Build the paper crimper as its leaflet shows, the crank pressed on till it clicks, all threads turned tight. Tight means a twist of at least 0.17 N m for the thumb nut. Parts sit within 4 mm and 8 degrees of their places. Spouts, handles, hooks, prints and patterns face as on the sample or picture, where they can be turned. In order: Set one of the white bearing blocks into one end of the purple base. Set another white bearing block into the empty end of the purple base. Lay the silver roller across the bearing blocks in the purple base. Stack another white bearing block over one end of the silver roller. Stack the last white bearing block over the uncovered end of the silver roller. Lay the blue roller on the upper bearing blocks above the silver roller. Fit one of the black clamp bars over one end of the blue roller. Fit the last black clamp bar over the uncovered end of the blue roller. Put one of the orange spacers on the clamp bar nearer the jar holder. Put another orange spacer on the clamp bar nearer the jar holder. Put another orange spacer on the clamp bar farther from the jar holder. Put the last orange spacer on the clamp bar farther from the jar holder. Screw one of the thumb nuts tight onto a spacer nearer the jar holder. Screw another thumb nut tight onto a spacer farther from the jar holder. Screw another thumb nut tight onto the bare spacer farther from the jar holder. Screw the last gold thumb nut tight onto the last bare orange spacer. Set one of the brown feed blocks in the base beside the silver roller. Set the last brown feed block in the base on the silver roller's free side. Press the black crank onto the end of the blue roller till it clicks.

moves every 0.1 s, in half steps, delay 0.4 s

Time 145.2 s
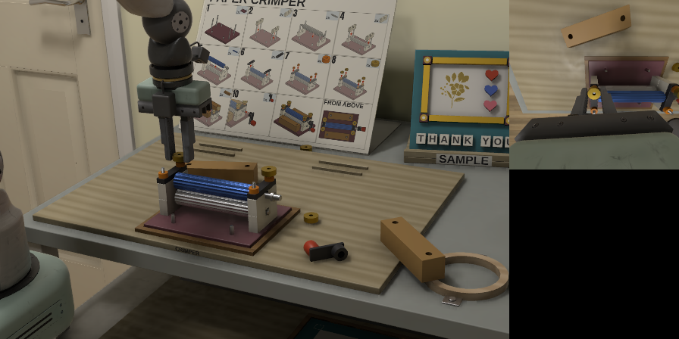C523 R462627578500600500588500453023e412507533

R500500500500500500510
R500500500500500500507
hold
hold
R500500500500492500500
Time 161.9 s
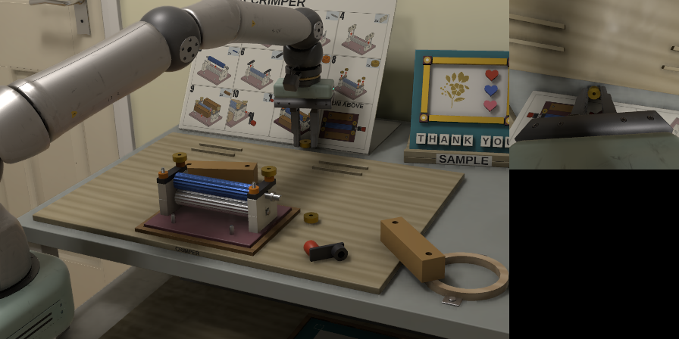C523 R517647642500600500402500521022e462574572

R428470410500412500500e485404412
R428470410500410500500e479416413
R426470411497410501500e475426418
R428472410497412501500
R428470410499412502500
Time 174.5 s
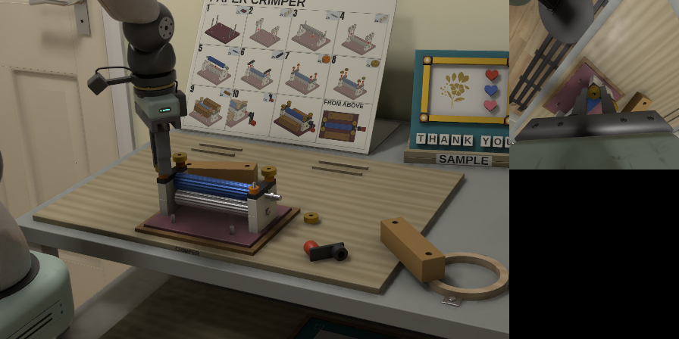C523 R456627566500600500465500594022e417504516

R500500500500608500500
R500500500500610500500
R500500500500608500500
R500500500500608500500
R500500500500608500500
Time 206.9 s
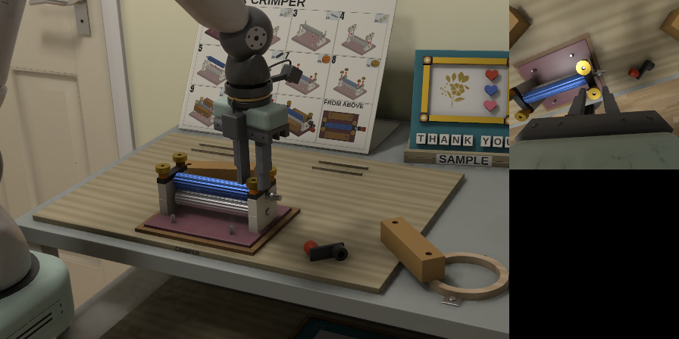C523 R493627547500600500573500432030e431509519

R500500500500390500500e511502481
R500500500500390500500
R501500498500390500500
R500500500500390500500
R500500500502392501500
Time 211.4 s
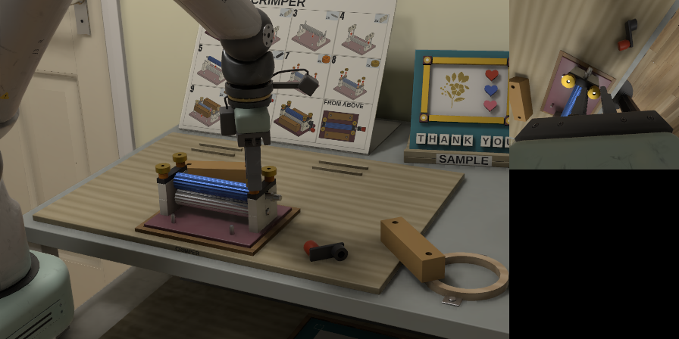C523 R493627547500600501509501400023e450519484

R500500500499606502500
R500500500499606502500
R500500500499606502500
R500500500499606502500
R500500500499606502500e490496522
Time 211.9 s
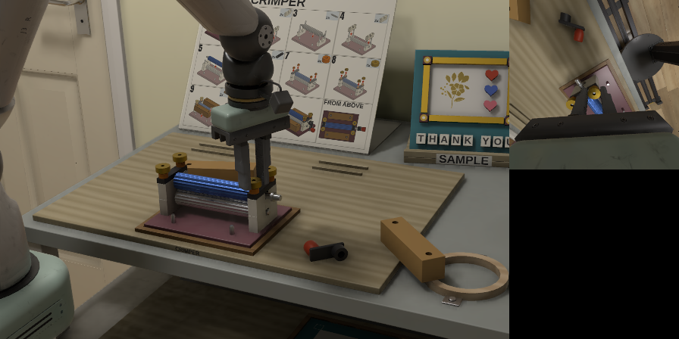C523 R493627547500600501420500440023e444513495

R500500500499606502500
R500500500499606502500
R502500501499606502500
R502500501499606502500
R502500501500606500500
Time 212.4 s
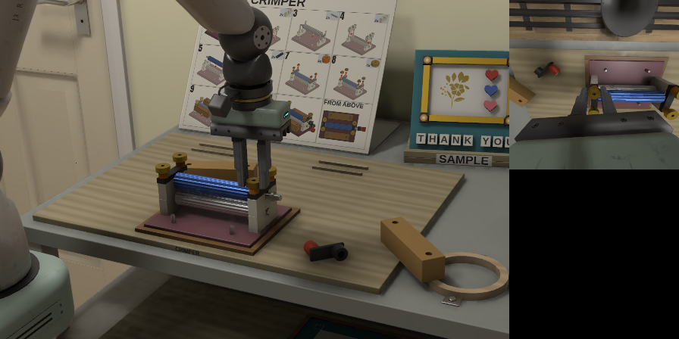C523 R493627547500600500411500546023e439510503

R502500501500606500500e493498512
R502500501500606500500
R502500501500606500500
R502500501500606500500
R500500500500606500500
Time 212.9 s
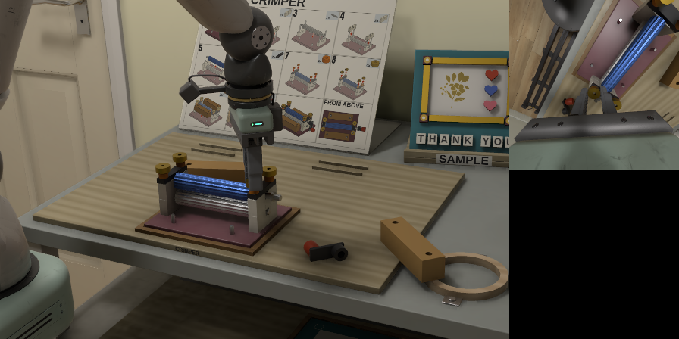C523 R493627547500600500482500598023e436509510

R500500500500606500500
R500500500500608500500
R500500500499608502500e499500511
R500500500499608502500
R500500500500608500500
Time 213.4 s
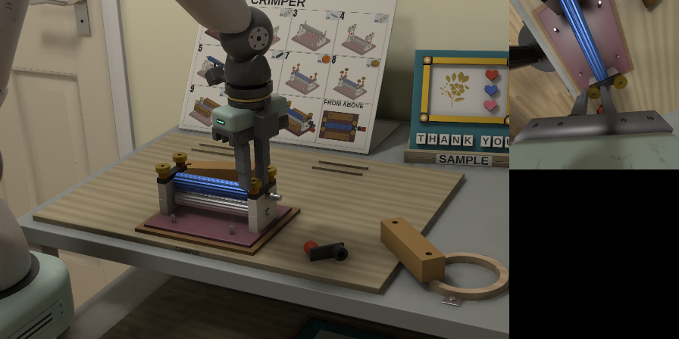C523 R493627547500600500574500567023e434509514

R500500500500608500500
R500500500500608500500
R500500500499602502500
R500500500499564502500
R500500500498524499500
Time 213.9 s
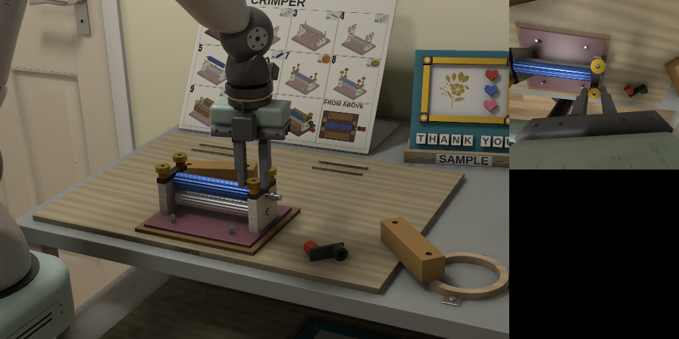C523 R493627547500600501593501464024e432509518

hold
R500500500500502500500
hold
hold
R500500500500502500510
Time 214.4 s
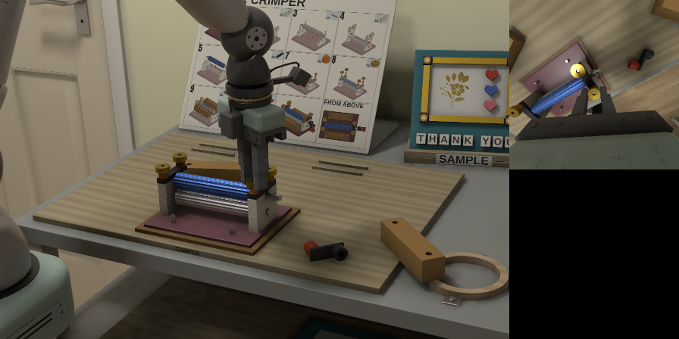C523 R493627547500600500558500418022e431509521

R500500500500502500509
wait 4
R501482498
R507462495500494500500
R538460485500474500500e507500483
R573474472500454500520
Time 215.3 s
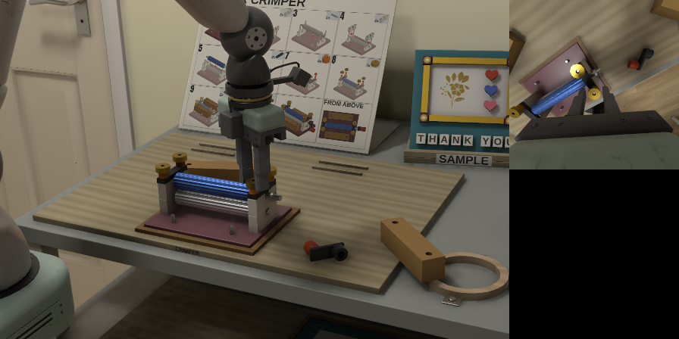C523 R493627547500600500557500418031e431509521

R595498461500442500500
R600518459500434500500
R603528458500432500500
R604528457500434500500e585546478
R604528457501434498500e583550473
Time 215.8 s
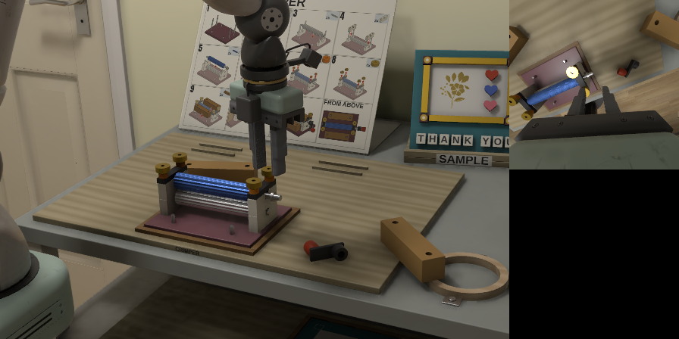C523 R502620544500600500571500430031e433509518

R603530458501434498500e578556470
R594530463501438498500
R583530466499446497500
R556528476499464497500
R531524490500480500500
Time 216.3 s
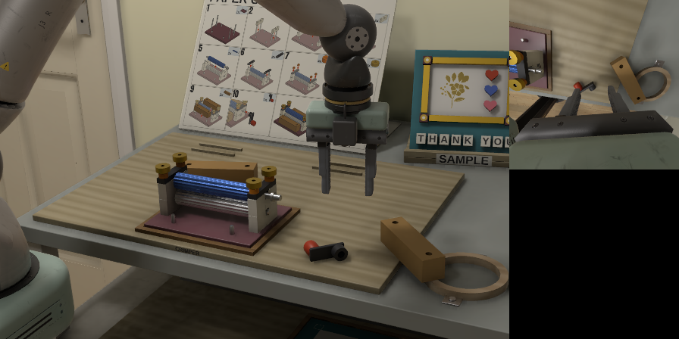C523 R530627532499600500599501485051e455521514

R512514495500492500500
hold
hold
hold
R500518500
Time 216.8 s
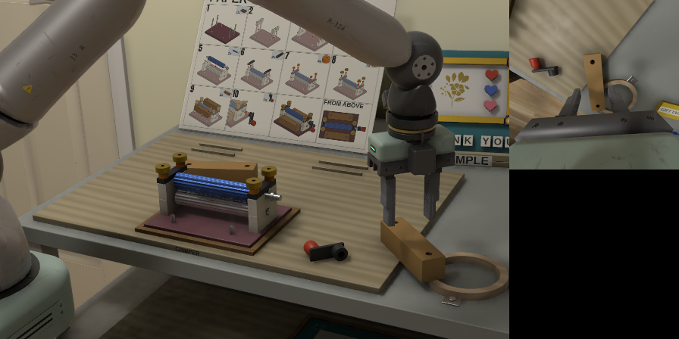C523 R548634524499600500596501527051e470534508

R500534500500498500500
R500538500
R500532500
R500522500
R499512502
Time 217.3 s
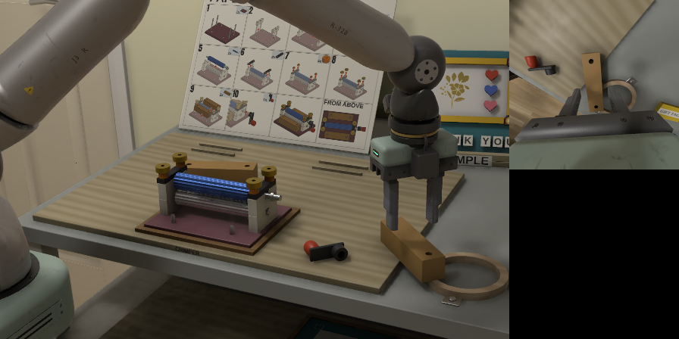C523 R549635524500600500596500528051e471535508

R499506502
R500502500
hold
R500500500500500500477
R500500500
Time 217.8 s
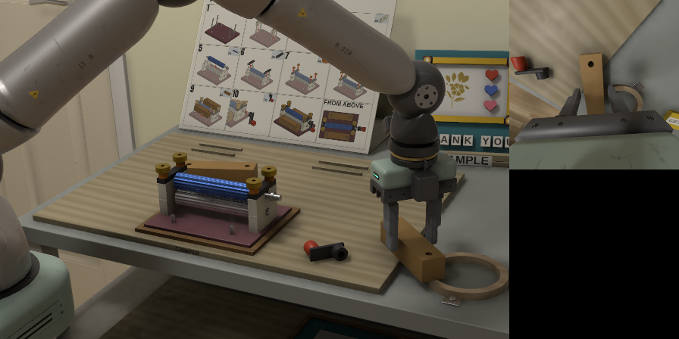C523 R549644524500600500596500529051e473538509

hold
hold
hold
hold
R497478501
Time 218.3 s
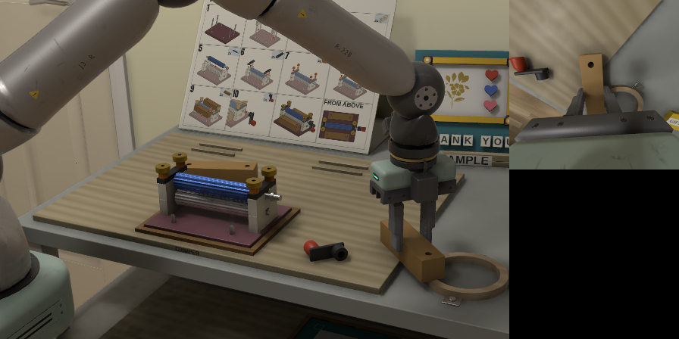C523 R549644524500600500596500529034e473538509

R492452502501498498500
R466430511501490498500e458450493
R438422521500482500500e439436494
R414430528499474502500e426430498
R398446533499470502500e418434500
R389456535499468502500e413438500
R387458536499466502500
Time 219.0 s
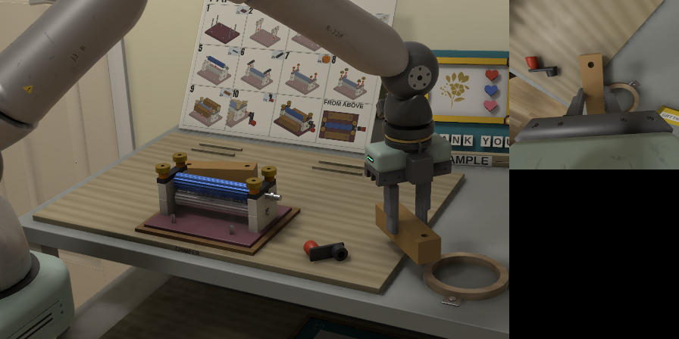C523 R545635525500600500595499532034e468532508

R388458537499466502500
R388458537499468502500
R388458537501468503500
R387460536501466503500
R386464538500466500500
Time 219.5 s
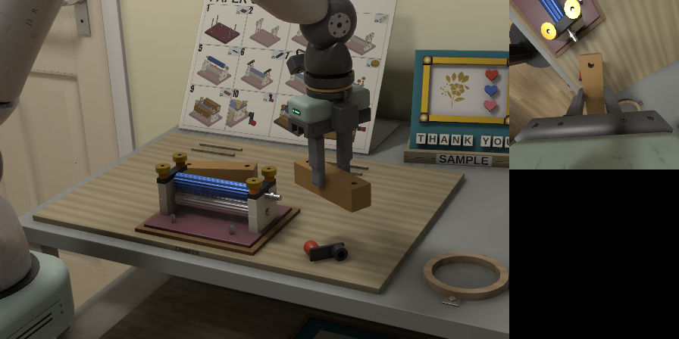C523 R518620534500600500582500557034e445514508

R391476536500468500500
R410516530499474502500
R435560523501480503500
R460584515501488503500
R480584507500494500500
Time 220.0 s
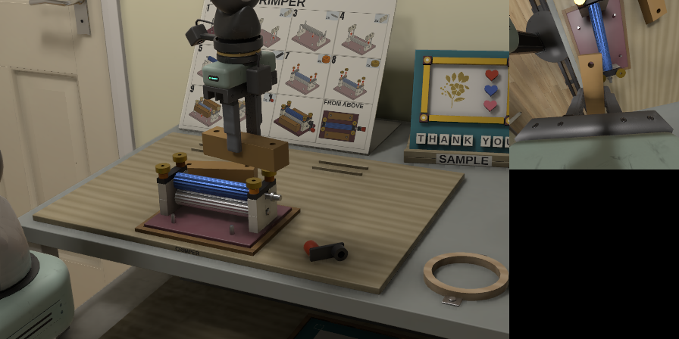C523 R490610543500600500563500578034e418504509

R492568502
R497544501
R500522500
hold
hold
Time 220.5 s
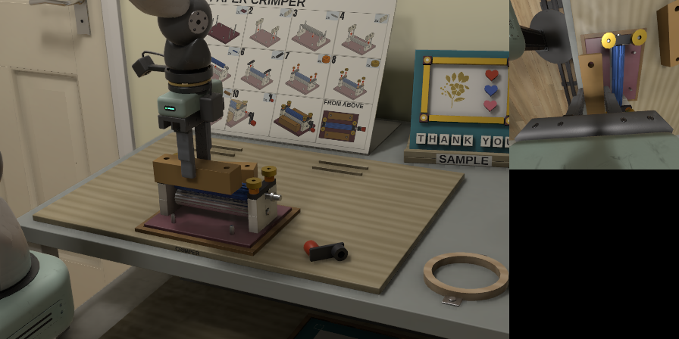C523 R471624550500600499546501589034e417504511

hold
R502516505e523506499
R504534509
R505536507
R501528503
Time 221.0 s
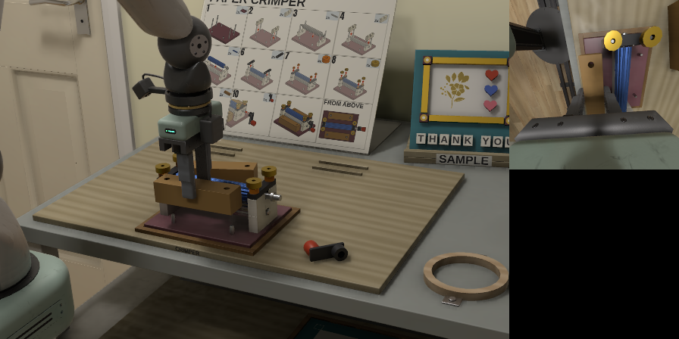C523 R471630550500600499546500589034e422505513

R500524500
R500522500
R500516500
R500510500
hold
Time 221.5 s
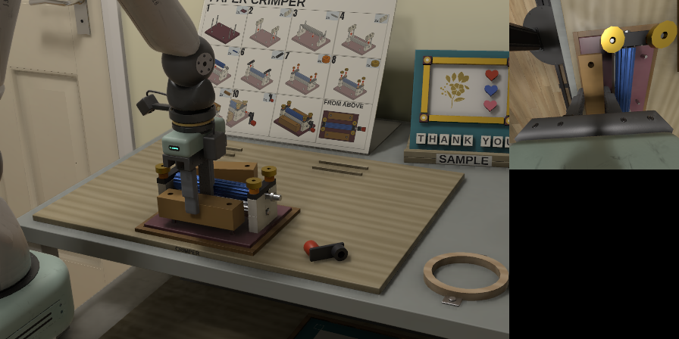C523 R472637551500600499546501589034e430507514

hold
hold
R500502500500500500510
R500502500500500500504
hold
hold
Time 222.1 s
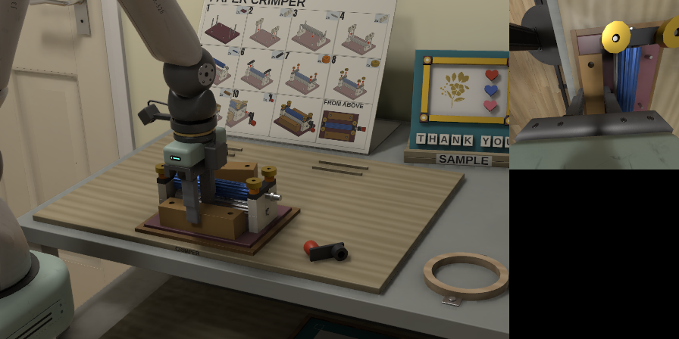C523 R472641551500600499546500589034e433509515

R500488500
R500470500
R500446504
R502420517500498500500
R504426546500492500500
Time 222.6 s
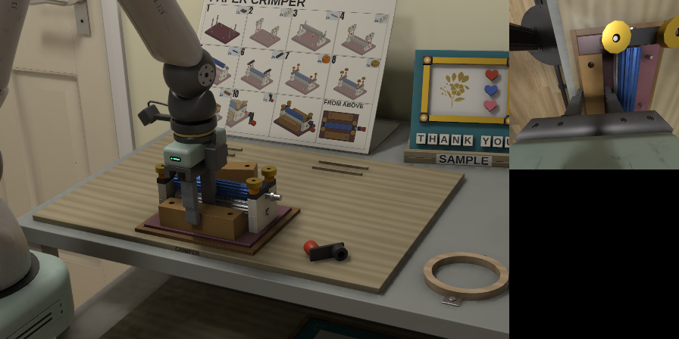C523 R472641551500600499546500589038e434509515

R507460584500486500500
R509492608499482502513
R511506613502482501500
R510512615502482501500e565534547
R510514615500482500500e564538554
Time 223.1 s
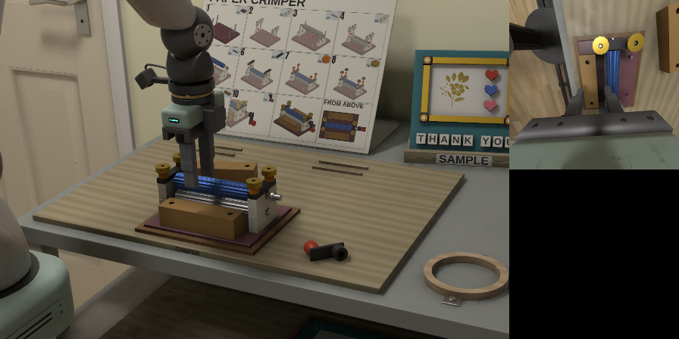C523 R472626556500600500544500590038e422505513

R510520606501482498500e555540558
R507530595503484499500
R507534570503490499500
R504534539500494500500
R501524514
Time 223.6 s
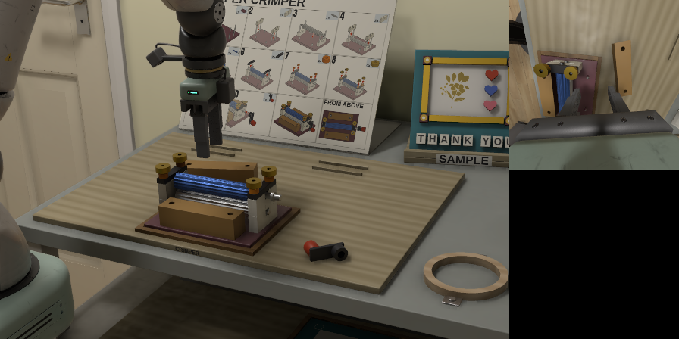C523 R475626583499600499530501596051e438513526

hold
hold
hold
hold
R501518498
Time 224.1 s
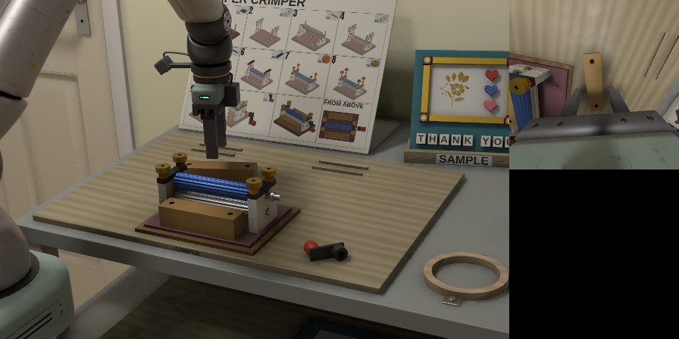C523 R476635603500600499519501598051e447521537

R501536498
R500540500
R498532499
R498522499
R500512500
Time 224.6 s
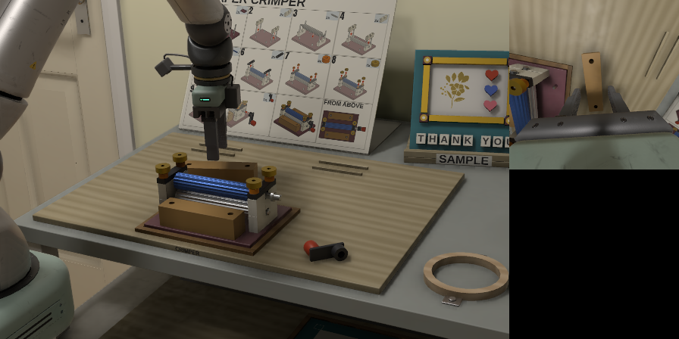C523 R476635603500600500519500598051e447522537

R500504500
hold
R500500500500500500477
hold
hold
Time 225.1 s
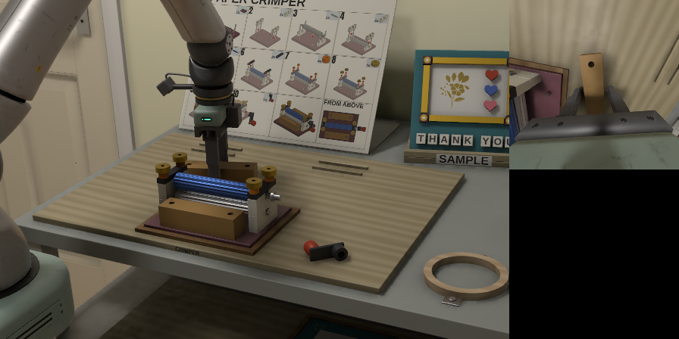C523 R476644602500600500519500598051e450525540

hold
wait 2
R502480492500502500500
R505460478500506500500
R516448447500516500500e478464449
R526448419500526500500e472458434
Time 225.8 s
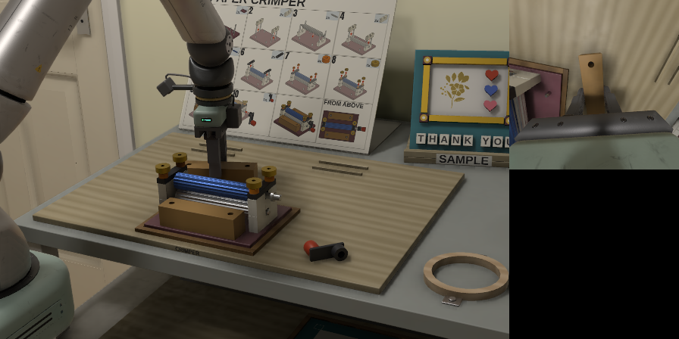C523 R476644602500600500519500598034e450525540

R529452402500530500500e468460434
R527462405500528500500
R521484429499522502500
R511500458497512501500
R507504483498506499500
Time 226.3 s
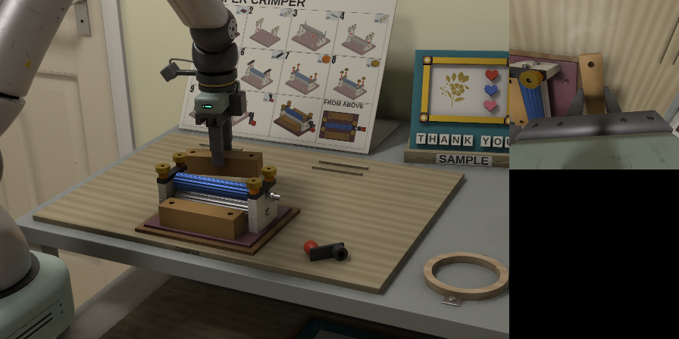C523 R480634591500600500531500595034e445518531

R501500494500502500500
R500500500
hold
R500500500
hold
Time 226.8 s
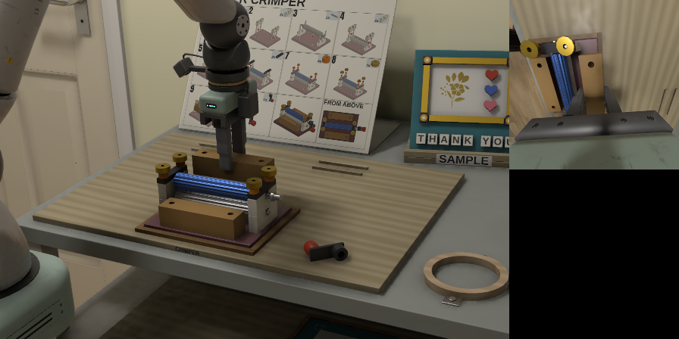C523 R484630575500600499546500589034e440513522

R499510497
R497528494
R496536491
R497532496
R498526499
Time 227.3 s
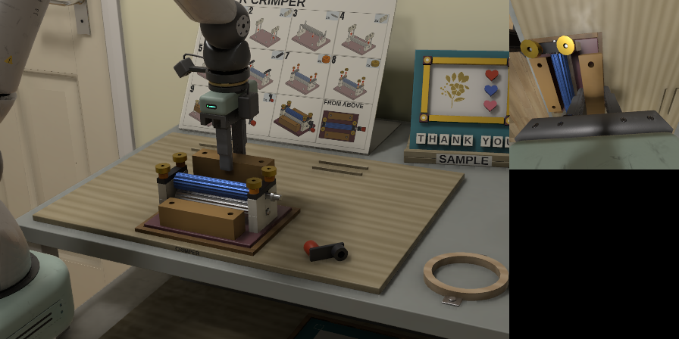C523 R484630575500600500546500589034e440513522

R500522500
R500518500
R500514500
R500508500
hold
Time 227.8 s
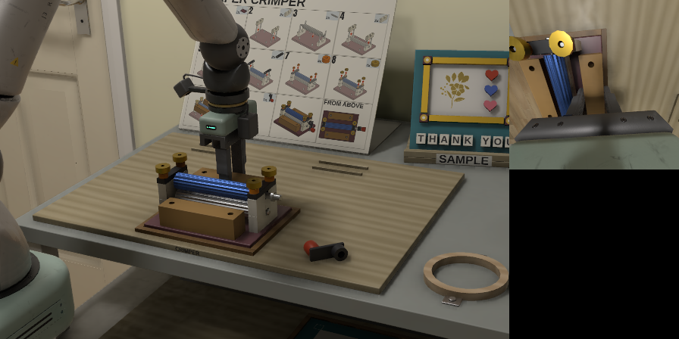C523 R484638574499600500546501589034e444515524

hold
R502500501500500500510
R500500500500500500504
hold
R500500500
R500488500
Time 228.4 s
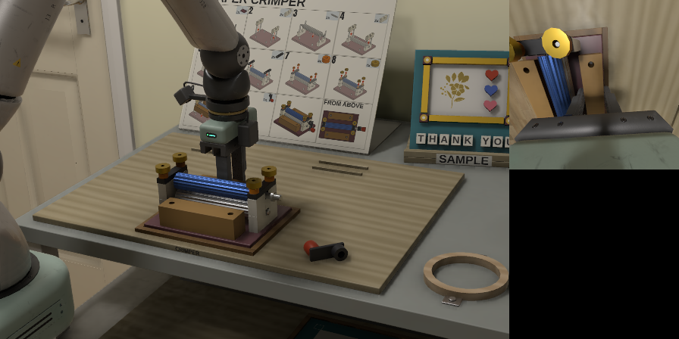C523 R484641574500600500546501589034e446516525

R500466500
R506440494500490500500
R514418483500472500500
R527424463500448500500
R542452445500420500500e494490449
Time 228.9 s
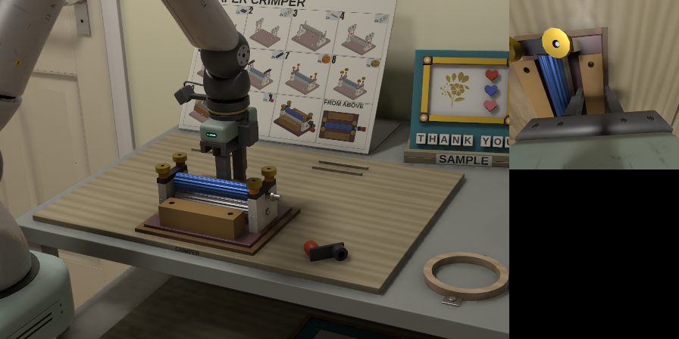C523 R484641574499600500546501589038e445516525

R552480435500402500526e515502449
R553494429500396500500e521506450
R552498430500396500500e524508452
R554500431500396500500e525512450
R554498431498394499500e526514448
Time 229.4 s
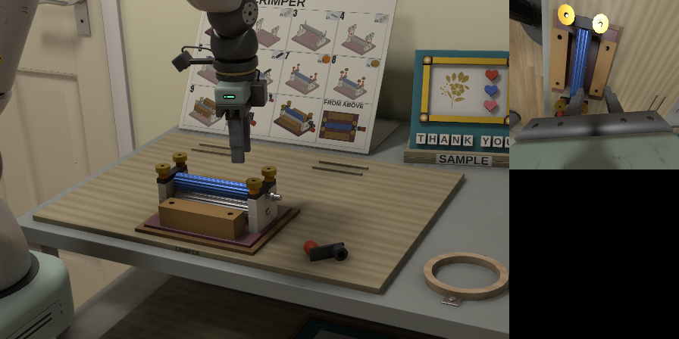C523 R489623566500600500509500600038e438511515

R552498430498394499500
R552506430500396500500
R552518430500396500500
R547538439500408500500e543540442
R535564453500430500500e550546450
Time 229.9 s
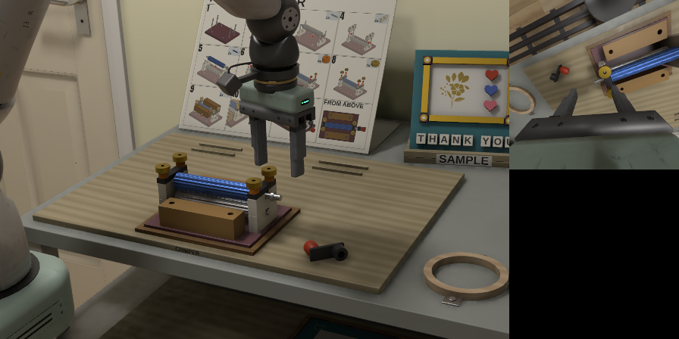C523 R503622549500600500428500570064e444513500

R523570471500456500500e544540470
R510556490499480497500e529528489
R502534496e515514497
R498512499500500500500e504504500
R500502500
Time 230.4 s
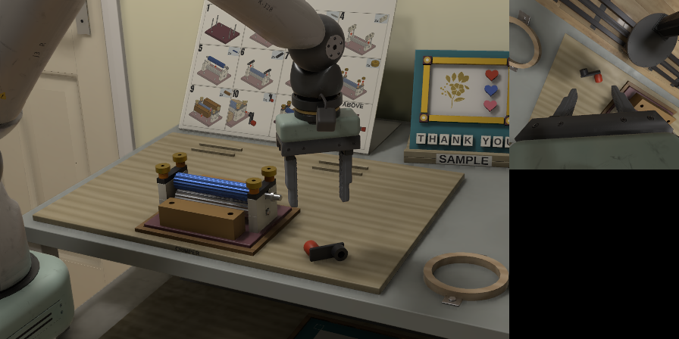C523 R516628531499600500401499484064e455523485

hold
hold
R500518500
R500536500
R502542501
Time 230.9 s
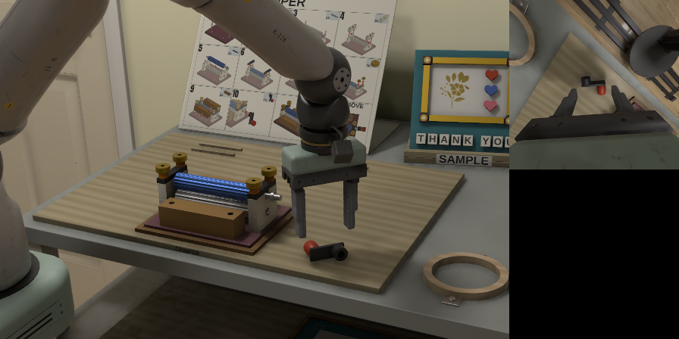C523 R518638528500600500405500470064e460527483

R500536500500502500500
R500526500
R500512500
R500504500
hold
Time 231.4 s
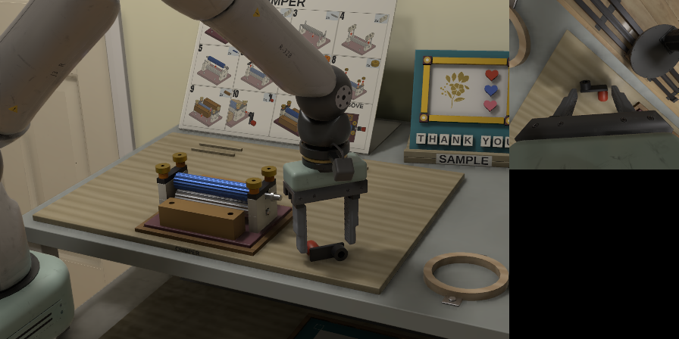C523 R518646528500600500404500470064e463530484

hold
R500500500500500500480
hold
hold
hold
hold
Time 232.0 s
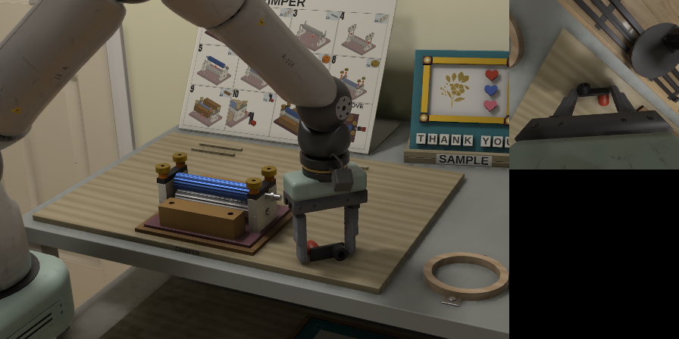C523 R518648528500600500404500471064e465531484

hold
R500484504500510500500
R498470508500526500500
R495466518500552500500
R492470523500576500500
R491476529500590500500e481474542
R490480531500596500500e484480541
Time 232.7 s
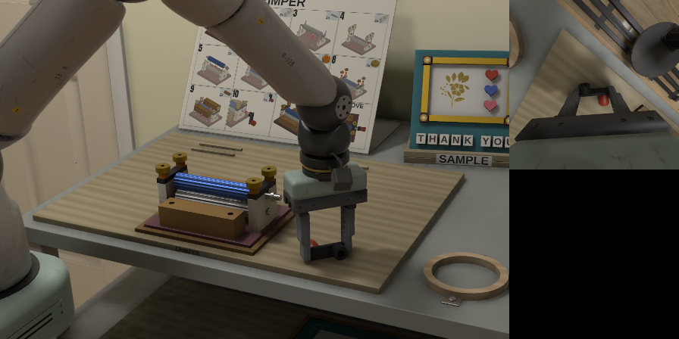C523 R518647528500600500403500474053e464530485

R491484529500596500500
R490484531500596500500
R490484531500596500500
R493486530500596500500
R491488529502598501500
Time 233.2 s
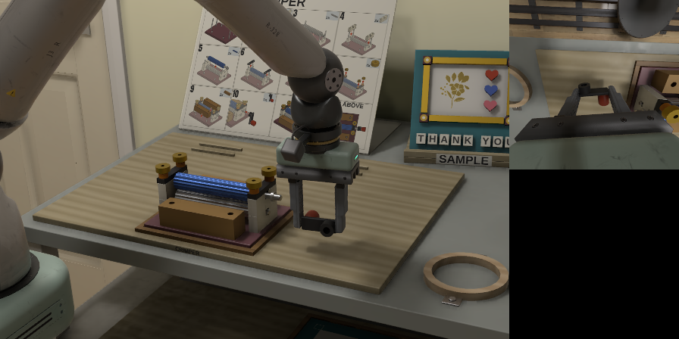C523 R516639535500600500410500544053e459523495

R491488529502596501500e486492533
R491492529500592500500e490494531
R493496526500582500500
R494502519500558500500
R497508510500536500500
